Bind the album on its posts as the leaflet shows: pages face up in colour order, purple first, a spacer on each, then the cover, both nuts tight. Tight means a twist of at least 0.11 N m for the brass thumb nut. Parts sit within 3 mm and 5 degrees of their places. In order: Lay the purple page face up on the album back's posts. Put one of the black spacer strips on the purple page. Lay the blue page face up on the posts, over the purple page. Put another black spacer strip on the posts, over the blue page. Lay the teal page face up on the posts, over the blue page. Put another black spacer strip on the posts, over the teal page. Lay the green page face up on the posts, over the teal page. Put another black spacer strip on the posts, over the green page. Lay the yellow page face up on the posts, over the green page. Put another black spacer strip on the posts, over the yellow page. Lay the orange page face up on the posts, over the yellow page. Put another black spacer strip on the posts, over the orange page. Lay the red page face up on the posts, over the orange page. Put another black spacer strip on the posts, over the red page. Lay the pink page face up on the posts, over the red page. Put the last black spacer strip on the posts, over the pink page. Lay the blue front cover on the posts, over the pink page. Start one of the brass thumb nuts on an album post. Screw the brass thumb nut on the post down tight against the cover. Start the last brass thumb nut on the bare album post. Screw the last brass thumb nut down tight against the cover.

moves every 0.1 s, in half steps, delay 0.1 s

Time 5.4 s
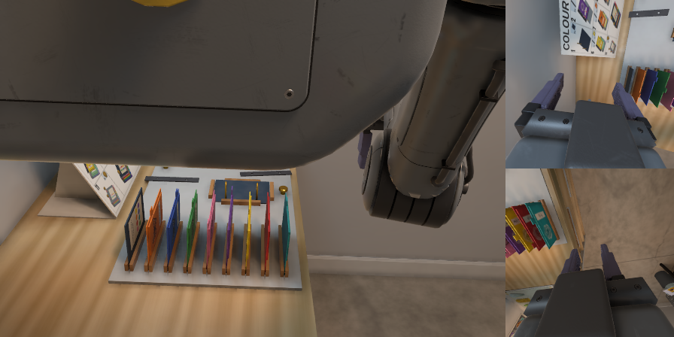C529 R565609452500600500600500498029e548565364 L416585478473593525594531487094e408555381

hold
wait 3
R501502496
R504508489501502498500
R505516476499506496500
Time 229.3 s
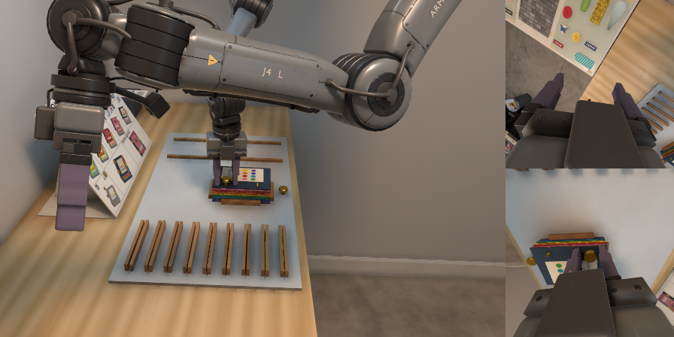C529 R490656512500600500406500466035e499559585 L452585367490593464470531590094e542555404

R500500500500384500500
R500500500500386500500
R500500500500386500500
R500500500501384498500
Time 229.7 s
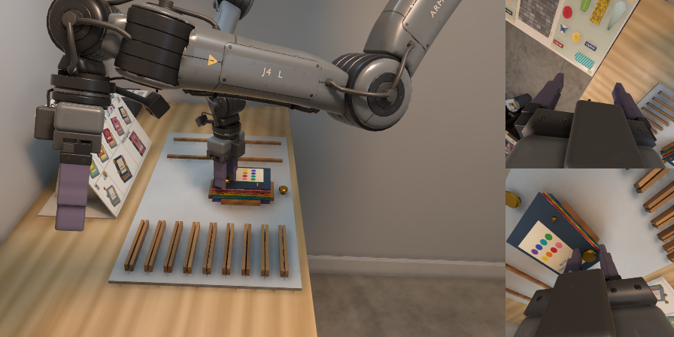C529 R490656512499600500457500410035e490555583 L452585367490593464470531590094e542555404

R500500500501384498500
R500500500500386500500
R500500500498384499500
R501500498498384499500
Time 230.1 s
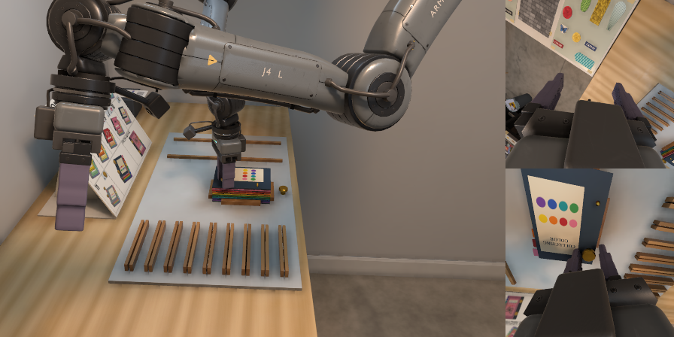C529 R491656512500600500552500414035e478549579 L452585367490593464470531590094e542555404

R500500500500384500500
R501500498500386500500
R499498498500386500500
R500498500500384500500
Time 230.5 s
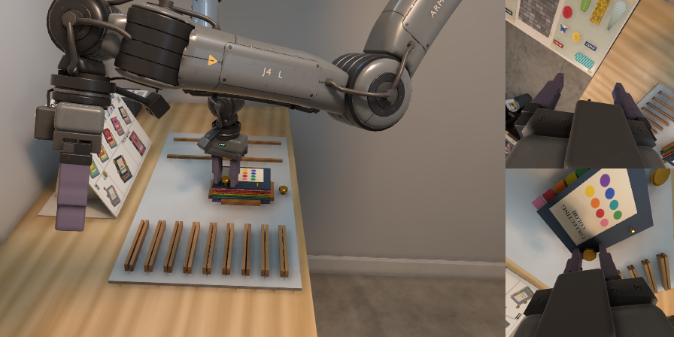C529 R490656512500600500599500485035e471544573 L452585367490593464470531590094e542555404

R502500501500384500500
R500500500500384500500
R500500500500384500500
R500500500500412500500
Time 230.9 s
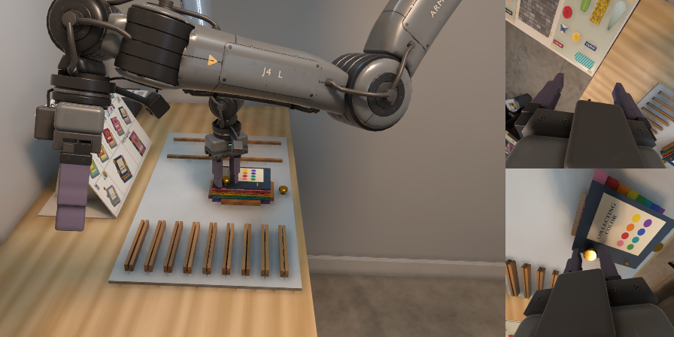C529 R490656512500600500581500559035e466540568 L452585367490593464470531590094e542555404

R500500500500458500500
hold
hold
hold
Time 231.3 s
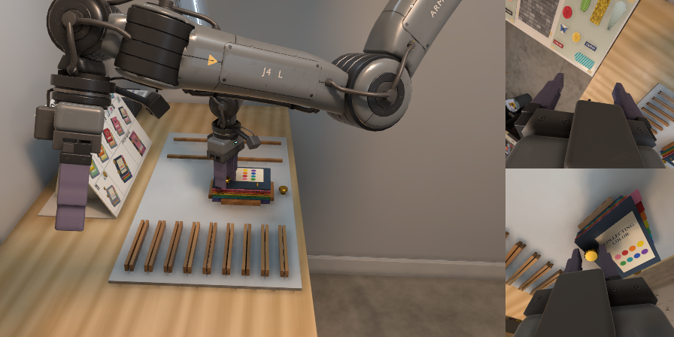C529 R490656512500600500551500586035e463538564 L452585367490593464470531590094e542555404

R500500500501500498485
hold
hold
hold
hold
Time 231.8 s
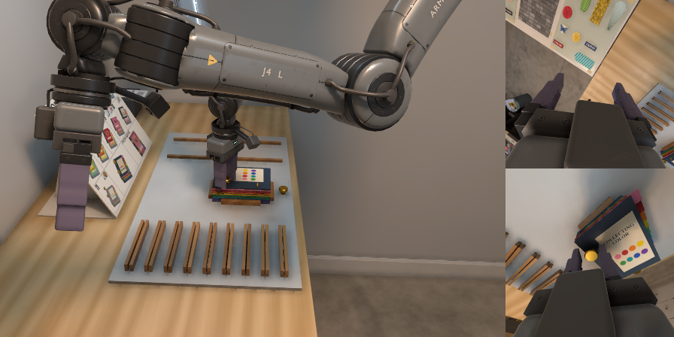C529 R490656512500600500551500586032e463538564 L452585367490593464470531590094e542555404

R501500498499500502492
R501500498499528502500
R501500498500574500500
R500500500500604500504
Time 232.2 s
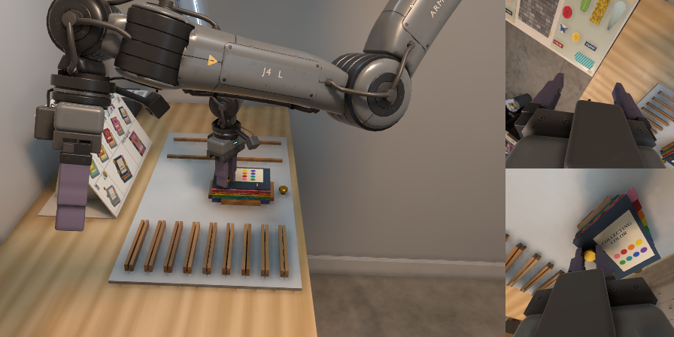C529 R491656512500600500558500581023e463538565 L452585367490593464470531590094e542555404

R500500500500614500500
R500500500500616500500
R500500500500616500500
R500500500500614500500
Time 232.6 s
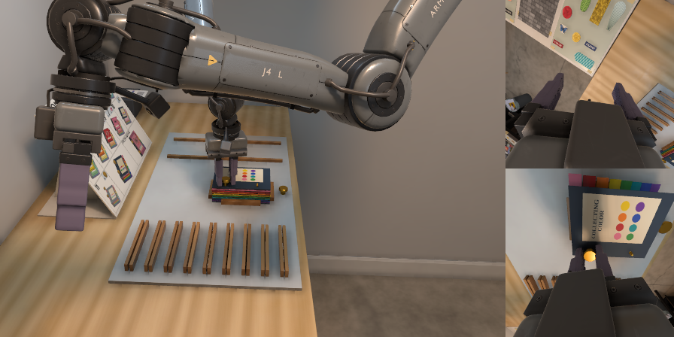C529 R490656512500600500600500501023e472545574 L452585367490593464470531590094e542555404

R500500500500614500500
R500500500500616500500
R500500500500616500500
R500500500500616500500
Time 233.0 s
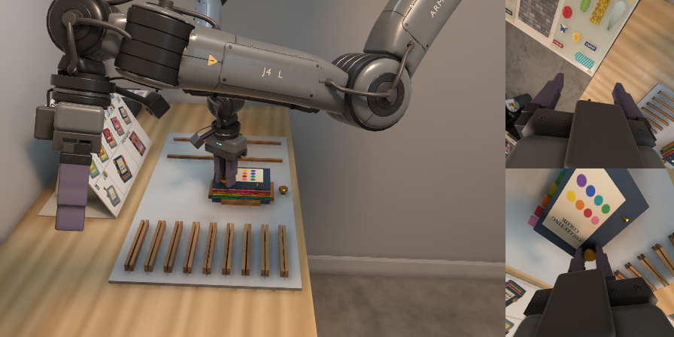C529 R490656512500600500572500431023e477548578 L452585367490593464470531590094e542555404

R501500498500616500500
R501500498500616500500
R501500498500616500500
R501500498500616500500
